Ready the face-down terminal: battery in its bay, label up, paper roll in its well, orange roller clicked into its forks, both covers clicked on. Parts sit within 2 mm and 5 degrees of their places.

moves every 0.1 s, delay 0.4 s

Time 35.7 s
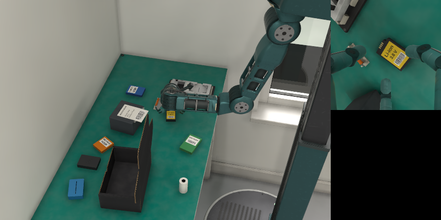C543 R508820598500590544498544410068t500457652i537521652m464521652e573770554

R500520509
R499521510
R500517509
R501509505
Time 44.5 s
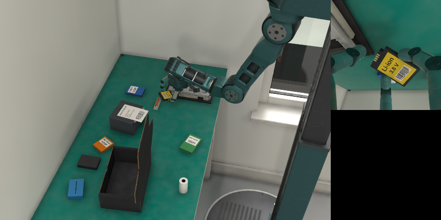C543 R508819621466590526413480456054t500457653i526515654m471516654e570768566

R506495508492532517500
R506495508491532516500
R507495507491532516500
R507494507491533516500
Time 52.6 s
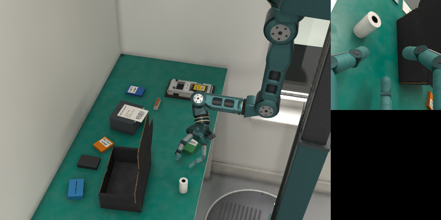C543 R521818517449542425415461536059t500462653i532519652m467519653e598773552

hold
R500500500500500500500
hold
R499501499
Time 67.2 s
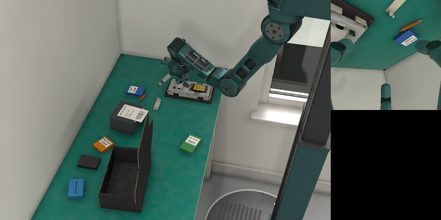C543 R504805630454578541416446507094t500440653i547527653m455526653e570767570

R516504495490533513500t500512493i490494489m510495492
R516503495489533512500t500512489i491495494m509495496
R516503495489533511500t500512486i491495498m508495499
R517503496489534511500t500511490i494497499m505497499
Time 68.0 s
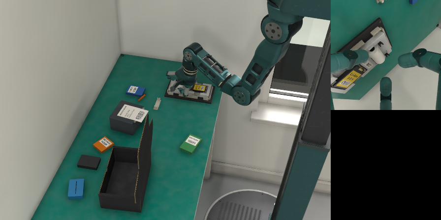C543 R517808627472576559485436575041t500465641i523513637m479512637e580770566

R517502495488534510500t500506500
R517501495488533510500t500503499i496498498m504498498
R517501495488533510500t500501500i499500500m501500500
R517502495488533510500t500501499i498499499m502499499
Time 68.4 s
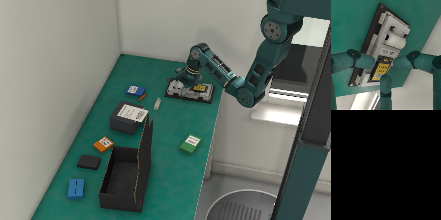C543 R525809625489582556535451580026t500475637i517510637m483510637e584771563

R517502495488533510500t500502501i502501501m499501501
R517502495488531509500
R515500496489528508500
R512501496491524507500
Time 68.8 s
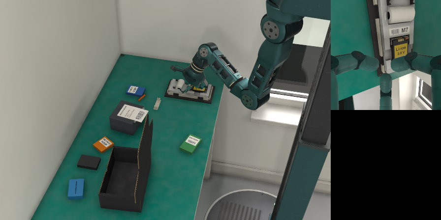C543 R534810622502592540581476553020t500480636i515509636m485509636e589772560

R508501498494518505500
R505501499497509503500
hold
R500500500
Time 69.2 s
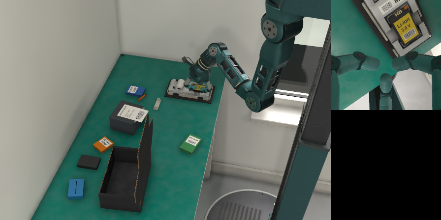C543 R541811619503598521599494514020t500482637i516509637m484509637e593773557

hold
B502500501
B511500506
B526500514
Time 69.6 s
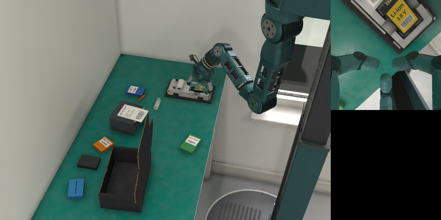C543 R542811619501599517600498502020t500482637i516509637m484509637e593773556

R497501501500500499500 B541501523
R494502501 B550501529
B553502529
B552502528
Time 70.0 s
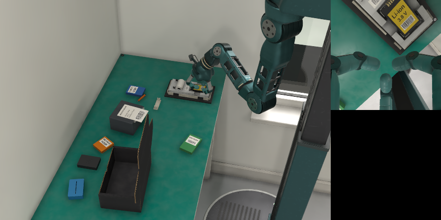C543 R540811619501599517600499503020t500482637i516509637m484509637e588773557

B544501522
B530501514
B514500507
B509500500
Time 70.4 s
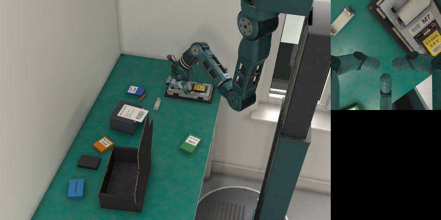C543 R515812619501599517599498510020t500482637i516509637m484509637e571773561

B519500495
B534500493
B546500492
B553500491
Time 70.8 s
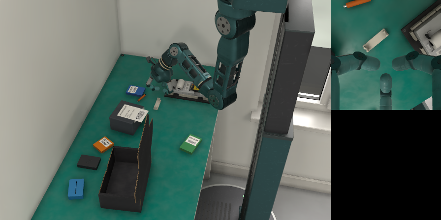C543 R498812617500599517599497515020t500482637i516509637m484509637e556773563

B553500490
B547500491
B536500493
B521500496
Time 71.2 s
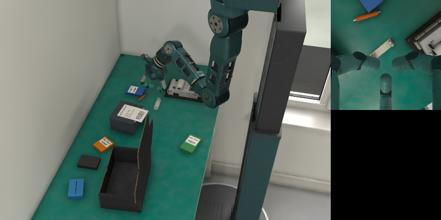C543 R488811621499599517599498514020t500482637i516509637m484509637e545773565

hold
hold
hold
hold
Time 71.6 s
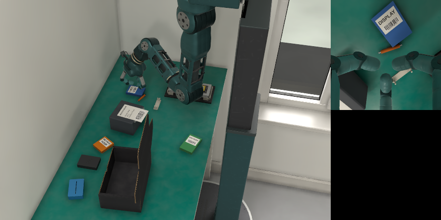C543 R467812628501599517599497511020t500482637i516509637m484509637e523773571

hold
R498501501
hold
hold
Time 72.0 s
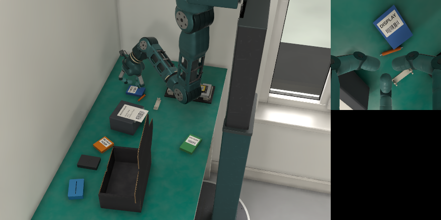C543 R467811628500599517599498511020t500482637i516509637m484509637e523773570

hold
R503502499498509501500
R505506499495520501500
R508508499493528502500
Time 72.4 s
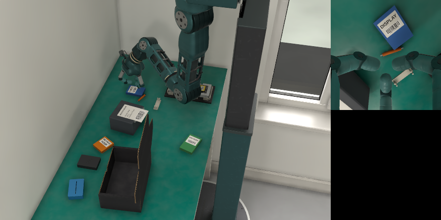C543 R467812628500599517599498511020t500482637i516509637m484509637e523773571

R510510498493532503500
R511510498494532503500
R509511498495529503500
R506516498496521502500
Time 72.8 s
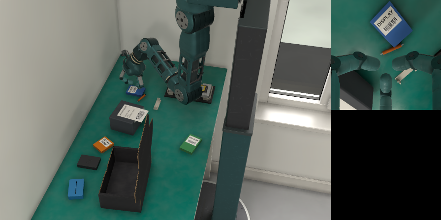C543 R468813628502599512600499491020t500482637i516509637m484509637e524773569

R503519499498513501500
R501513499
R501505499500501500500
hold
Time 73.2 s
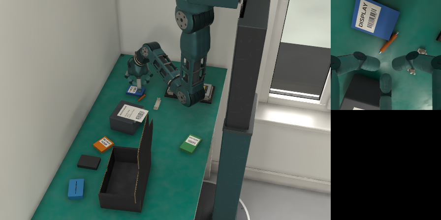C543 R473818627500600502586500448020t500482637i516509637m484509637e527773565

hold
R499509501500500500500
R499519501
R499523501
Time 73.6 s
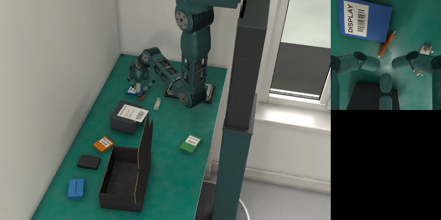C543 R473823626500600500581500442020t500482637i516509637m484509637e528773564

R499523500
R500520500
R500515500
R500508500
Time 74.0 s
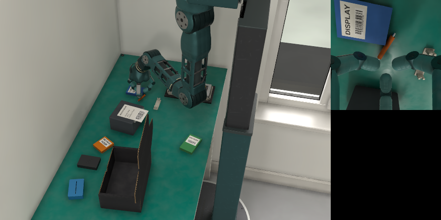C543 R473828627500600500581500442020t500482637i516509637m484509637e528773565

hold
R501501500500501500500t500499500
hold
R500500500
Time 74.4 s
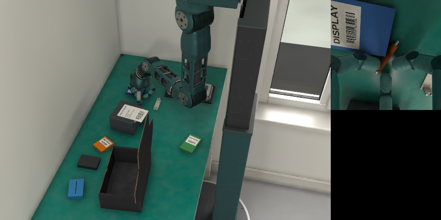C543 R473836627500600500581500442020t500482637i516509637m484509637e528773565

hold
hold
hold
hold
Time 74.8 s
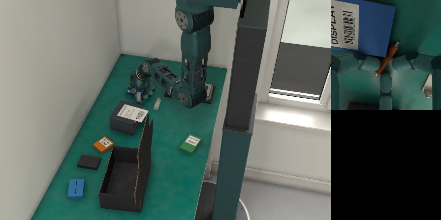C543 R473836627500600500581500441020t500481637i516509637m484509637e528773564

hold
Rt500505500i496497500m504497500
hold
Rt500505500i495497500m505497500
R500501500t500499500i495497500m505497500
Rt500499500i495497500m500500499
R500500500i495497499
Ri495497499
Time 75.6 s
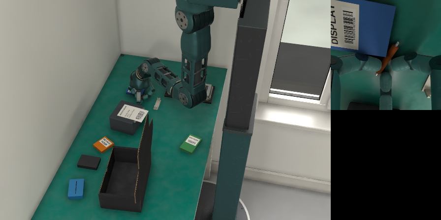C543 R473836627500600500581500441014t500485637i514508637m487508637e528773564

R500500500i498499498m501500500
Rt500503498i496498497m504498499
R500501500t500505497i495497495m505497497
hold
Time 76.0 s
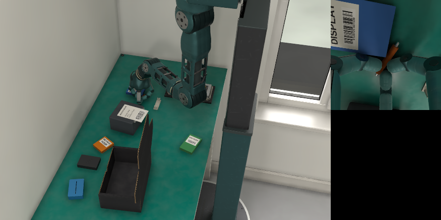C543 R473836627500600500581500441009t500484637i509505638m489506636e528773565

R500500500t500504497i496497496m503498498
Rm502499499
hold
hold
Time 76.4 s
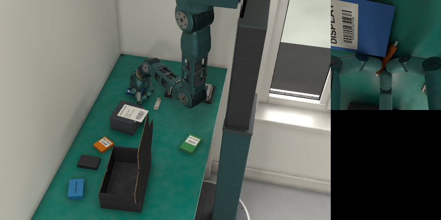C543 R473836627500600500581500441008t500484637i508505637m490506635e528773565

R505488501499498498500
R513476503497496496500
R526474510496493492500
R538478516495490487500
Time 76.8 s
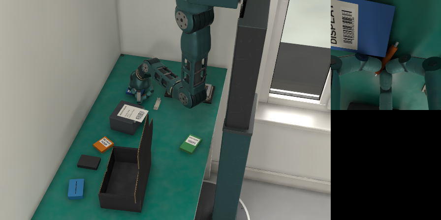C543 R473836627500600500581500441007t500484637i508505637m491505635e528773565

R545480520494488484500
R547481521493488484500
R546483520493488485500
R543486518493488487500
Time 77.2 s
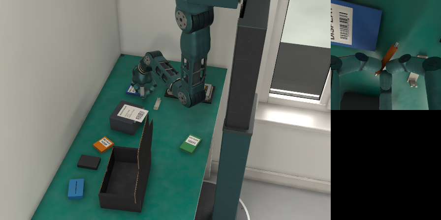C543 R481827629509600496585491448007t500484637i508505637m491505635e526773568

R538492516494489489500
R532498513496491491500
R521507508497494494500
R511513503498497497500
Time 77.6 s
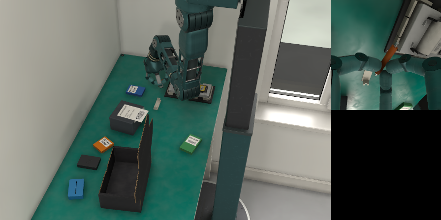C543 R502819638531595491588468466007t500484637i508505637m491505635e522772578

R504510501
hold
hold
hold
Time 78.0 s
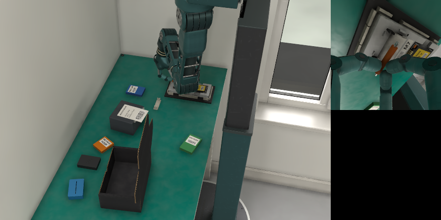C543 R513819643541590490588457478007t500484637i508505637m491505635e522772582

R499504500499501500500
R499508500499502500500
R500507500
R500504500
